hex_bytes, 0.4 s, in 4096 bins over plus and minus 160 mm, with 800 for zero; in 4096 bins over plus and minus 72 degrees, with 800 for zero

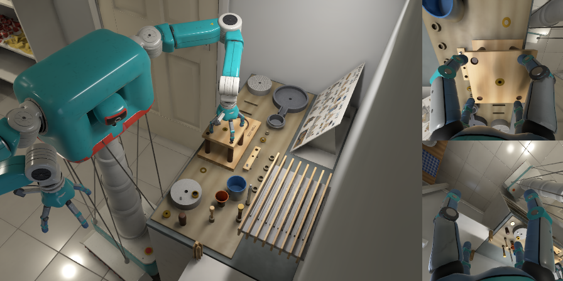R -384 906 526, 0 100 0, 61 0 79, 126, tips 0 -73 123, 72 0 123, 0 72 123, -72 0 123. L 73 1089 1003, 0 100 0, -96 0 -29, 108, tips 0 61 123, 61 0 123, 0 -60 123, -72 0 124. Base. Camera 1279, 1 76 65, 100 -1 0

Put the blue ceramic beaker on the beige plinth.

800800800800800800000800800800800800800800800800800800800C1C8597E18027FA8A747D8007AF80378E80080480087480482E80080B800800800
